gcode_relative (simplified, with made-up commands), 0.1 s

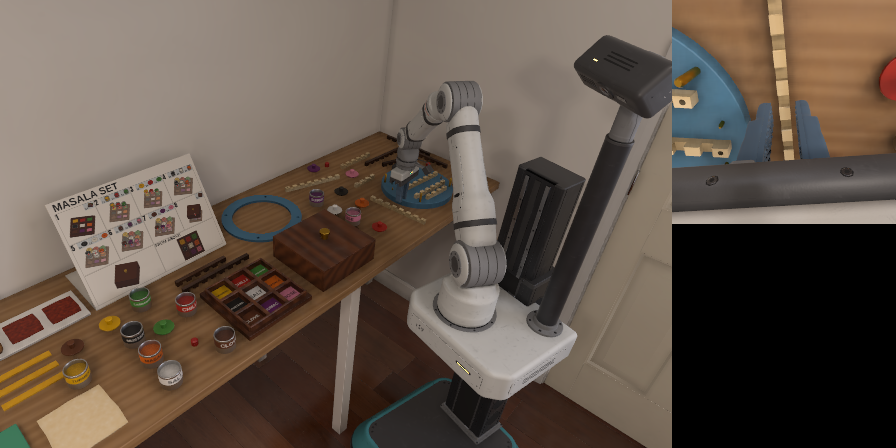R -149 -500 925, 1 0 -100, 96 29 1, 19. Base. Camera 916 570 1859, -48 -66 -58, -82 57 5

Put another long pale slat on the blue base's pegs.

G91 G1 X0.2 Y-1.9 Z-11.8
